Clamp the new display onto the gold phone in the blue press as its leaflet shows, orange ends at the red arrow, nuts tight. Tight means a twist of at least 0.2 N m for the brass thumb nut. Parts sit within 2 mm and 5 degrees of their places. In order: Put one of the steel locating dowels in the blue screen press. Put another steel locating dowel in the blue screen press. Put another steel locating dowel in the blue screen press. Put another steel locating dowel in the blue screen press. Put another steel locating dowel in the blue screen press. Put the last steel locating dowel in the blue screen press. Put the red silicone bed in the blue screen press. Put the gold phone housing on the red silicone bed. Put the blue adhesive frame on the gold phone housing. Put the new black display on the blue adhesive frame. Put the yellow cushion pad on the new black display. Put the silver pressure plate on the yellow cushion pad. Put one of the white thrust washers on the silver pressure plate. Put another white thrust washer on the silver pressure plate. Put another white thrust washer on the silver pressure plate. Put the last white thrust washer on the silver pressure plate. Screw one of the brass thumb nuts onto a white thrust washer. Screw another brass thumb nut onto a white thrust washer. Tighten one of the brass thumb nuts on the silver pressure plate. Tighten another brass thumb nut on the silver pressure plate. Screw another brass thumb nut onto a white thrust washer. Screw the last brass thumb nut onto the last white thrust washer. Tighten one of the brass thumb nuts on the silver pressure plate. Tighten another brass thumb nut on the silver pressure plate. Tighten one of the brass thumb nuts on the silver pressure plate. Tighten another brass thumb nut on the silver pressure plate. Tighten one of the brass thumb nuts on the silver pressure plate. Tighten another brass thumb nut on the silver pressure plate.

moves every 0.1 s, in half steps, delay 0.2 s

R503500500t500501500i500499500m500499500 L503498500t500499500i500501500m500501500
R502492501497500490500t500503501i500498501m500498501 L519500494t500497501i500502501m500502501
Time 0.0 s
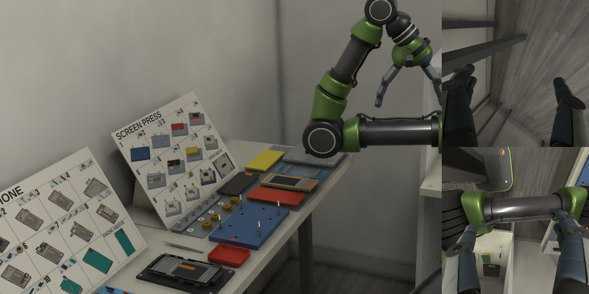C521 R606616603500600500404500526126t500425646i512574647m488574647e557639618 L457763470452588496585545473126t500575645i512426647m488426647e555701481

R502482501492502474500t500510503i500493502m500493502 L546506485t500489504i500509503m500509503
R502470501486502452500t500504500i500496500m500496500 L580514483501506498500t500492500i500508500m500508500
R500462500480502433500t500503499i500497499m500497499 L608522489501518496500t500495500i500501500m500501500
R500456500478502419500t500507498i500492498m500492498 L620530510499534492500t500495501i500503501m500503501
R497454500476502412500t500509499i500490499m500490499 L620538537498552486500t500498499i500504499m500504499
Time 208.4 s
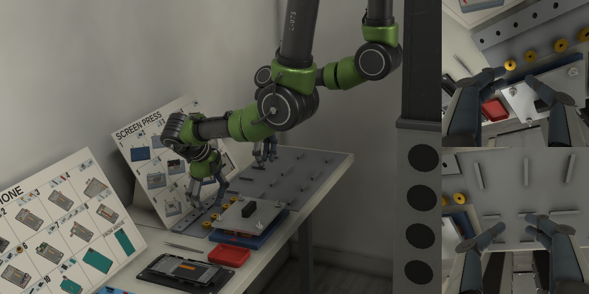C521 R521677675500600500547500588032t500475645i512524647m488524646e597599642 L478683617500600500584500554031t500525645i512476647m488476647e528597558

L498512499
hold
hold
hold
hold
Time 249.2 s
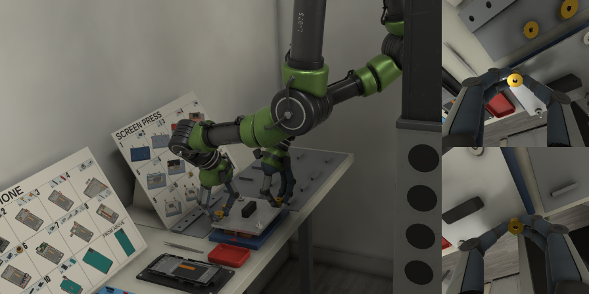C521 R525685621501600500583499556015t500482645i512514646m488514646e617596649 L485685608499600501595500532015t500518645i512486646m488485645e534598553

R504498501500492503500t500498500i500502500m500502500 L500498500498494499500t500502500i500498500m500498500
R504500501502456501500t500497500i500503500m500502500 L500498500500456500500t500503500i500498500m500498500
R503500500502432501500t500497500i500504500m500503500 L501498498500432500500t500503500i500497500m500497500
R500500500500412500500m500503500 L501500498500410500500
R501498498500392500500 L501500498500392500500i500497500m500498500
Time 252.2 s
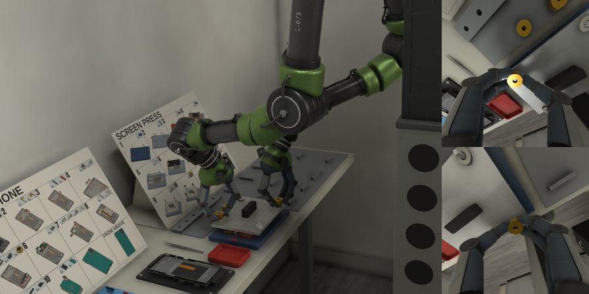C521 R525685621501600500587499549016t500481645i512514646m488514646e617596650 L485685608499600500597501523016t500519644i512486645m488485645e533598554

R503498500500446500500t500497500i500503500m500503500 L501498498501446498500t500502500i500498500m500498500
R503498500500424500500t500498500i500504500m500504500 L501498498501424498500
R501498498499404502500t500498500i500503500m500503500 L502498497500404500500
R500498497499384502500 L501498498502384501500
R497498498499370502500 L504500498502372501500t500499499
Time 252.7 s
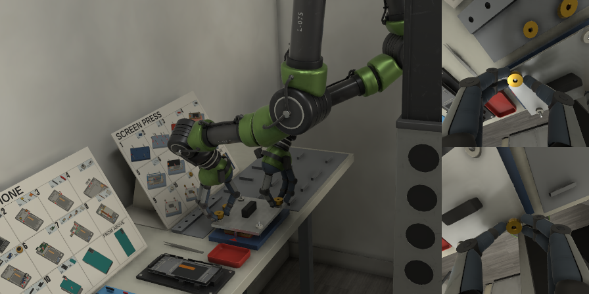C521 R526685622501600501571499570025t500477645i512518646m488518646e617596649 L485684608500600500588500548022t500522644i512483645m488482645e535598552

R498498499498364499500t500501500i500502500m500502500 L503500500502366501500
R498498499498364499500i500503500m500503500 L503498500502364501500t500499500i500497500m500498500
R498498499498366499500 L501498498502366501500
R501498498501378498500m500502500 L503498500503378502500
R501498498501392498500t500499501m500501501 L502498501502394504500
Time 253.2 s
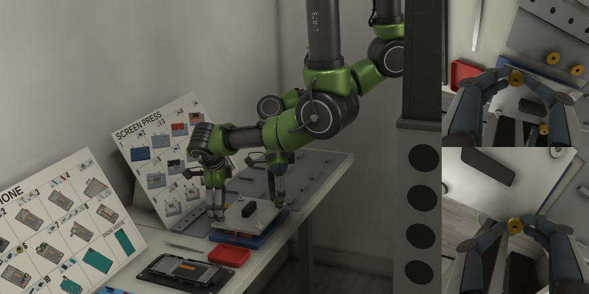C521 R526685621499600500483500599027t500477645i512521646m488521646e605598645 L485685608501600498511502599023t500521644i512482645m488481645e547599544

R503498500501406498500t500502501i500499501m500499501 L502498501502408504500t500502501i500499501m500500501
R502500501501434498500t500505500i500496501m500491501 L502498501502436504500i500502501m500502501
R500500500501468498500t500506499m500495500 L502498501503468502500i500502501m500503501
R500500500501512498500t500506500i500494500m500494500 L502498501502512501500i500503501m500504501
R500498500501550498500t500501500i500494500m500496500 L503498500500550500500i500504500m500504500
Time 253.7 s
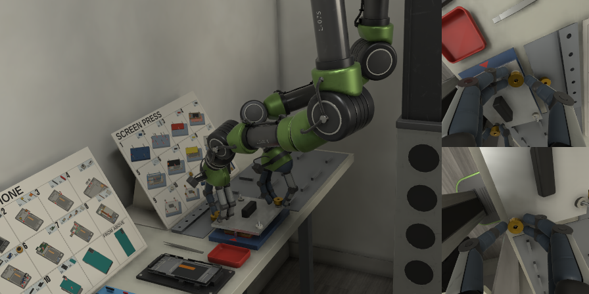C521 R526684621499600500424500564022t500479646i512520647m488518647e593599644 L485685608500600500445500584025t500523645i512481646m488481646e552597537

R502498501500576500500t500507497i500495498m500494498 L503498500500576500500i500505500m500504500
R502500501500600500500t500516493i500490496m500488495 L502498501500598500500t500495499i500503499m500503499
R503500500500616500500t500520491i500489495m500486494 L500498503500616500500t500498500i500501500m500501500
R502498501499630502500t500518492 L500498503502630501500i500501500m500501500
R502498501500634503500t500518492i500489495 L498498503503636500500t500491497i500509497m500508497
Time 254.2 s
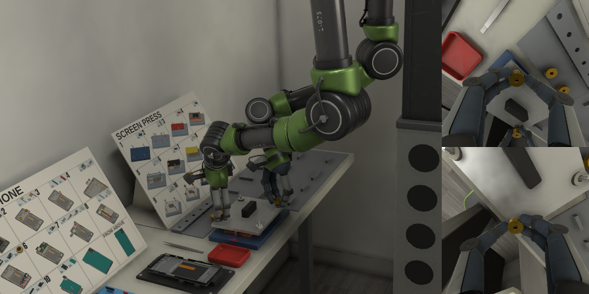C521 R526685621500600501468500595016t500482645i512515646m488515646e600599645 L486685607500600499496501600020t500523645i512485646m488486646e550598541

R502498501500636503500t500519492i500488495m500487494 L499498502501636498500t500482493i500516494m500515494
R502498501500636503500m500486494 L499498502500636497500t500479490i500519491m500517492
R503498502499622502500 L499496502498622499500t500480491i500518492
R503498502499606504500t500520491i500488495 L500496503498606499500i500519492m500517493
R503498502499592504500 L502496501498592499500
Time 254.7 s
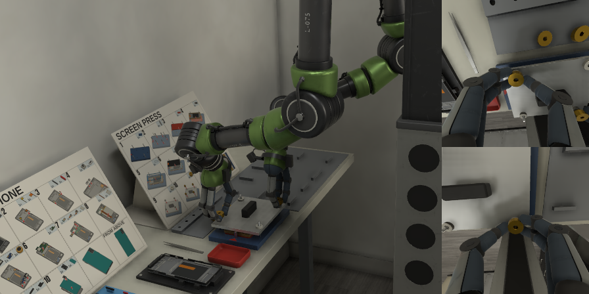C521 R525685621501600501561498579015t500482645i512515646m488514646e615597647 L485685608499600500581501559015t500520644i512486646m488488646e538599550

R502498501499570504500t500511496i500494498m500493497 L502496501498570499500t500490497i500510497m500509497
Rt500500501i500500501m500499500 Lt500501500i500501500m500501500
R503498502500500503500t500498500i500501500m500501500 L503496502498502499500t500502500i500499500m500499500
R504498501502462501500t500497500i500502500m500502500 L502498501500462500500t500503499i500498499m500498499
R503500502503436500500t500497499i500504499m500503499 L502498501499436502500t500503500i500497499m500497499
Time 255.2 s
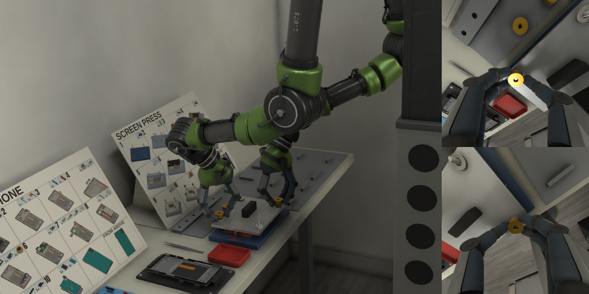C521 R525685621500600500589500546019t500480646i512516647m488516647e618596650 L485684608500600500598500519019t500521644i512484647m488486647e532598555

R502500501500416500500m500504500 L501500498499414502500t500502500m500499499
R501500498500394500500t500498500i500503500m500503500 L501500498500394500500t500498500
R500498497497378500500 L501500498500378500500
R498498496497368500500 L503498500502368501500
R498496496497364500500t500501500i500502500m500502500 L503498500502366501500
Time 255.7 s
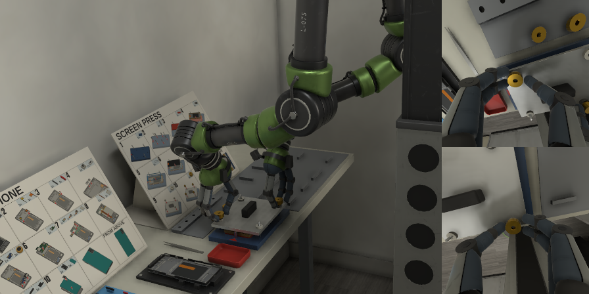C521 R526685622500600501544499590027t500475645i512520646m488520646e613597646 L485685608500600499567501574023t500522644i512481646m488483646e540599549

R500498497500364500500m500503500 L502498497502364501500
R500498500501370498500i500502500 L501498498502370501500
R502498501501384498500 L501498498502384504500
R502498501501398498500 L502498501502398504500
R502498501501416498500 L502498501502418504500
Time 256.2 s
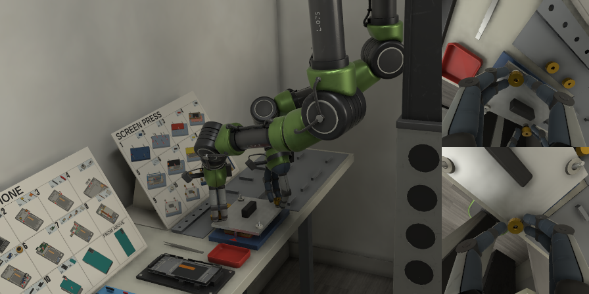C521 R526685621499600500451499587029t500476645i512522646m488522646e598599644 L485685608501600499477502597023t500522644i512481646m488483646e551598539

R501500498501446498500 L502498501503448502500t500498500
L502498501
R501500498501492498500
L503498500499498502500
R502498501
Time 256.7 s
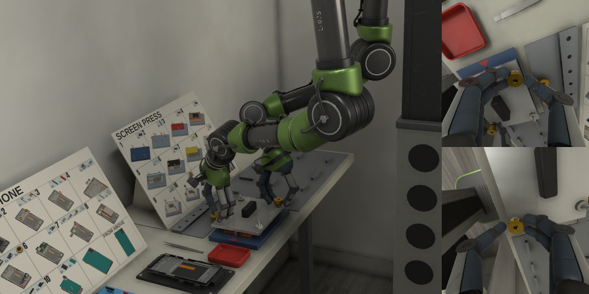C521 R526685621499600500422499562029t500476645i512522646m488523646e592599644 L485684608500600500443500582022t500521644i512481646m488483646e552597536

hold
hold
R503498500500502500500t500501500m500499500 Lt500502501i500500501m500500501
R503498500500508500500t500504500i500491500m500491500 L501500498500506500500i500504501m500503501
R503500500500532500500 L501500498500530500500t500502501
R501500498500558500500t500504500i500496500m500496500 L501500498500558500500t500500501i500501500m500501500
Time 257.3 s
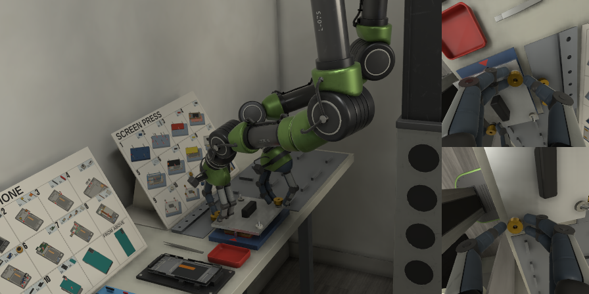C521 R526684622500600500422500562028t500477645i512522646m488523646e592599644 L485684608500600500443500582022t500521645i512481646m488483646e552597536

R500500500500580500500t500501500i500501500 L502498501500580500500t500493498i500504498m500505498
R503500500500600500500t500508497i500495498m500495498 L500498503500602500500t500486495i500508496m500509496
R503500500499618502500t500516493i500488495m500488495 L500498503502620501500t500483493i500511495m500511495
R503498500500630503500t500513495i500491497m500491497 L502498501503632500500t500483493i500511496m500512495
R502498501500634503500t500513495i500491497m500491497 L502496501503636500500t500482492i500512495m500514494
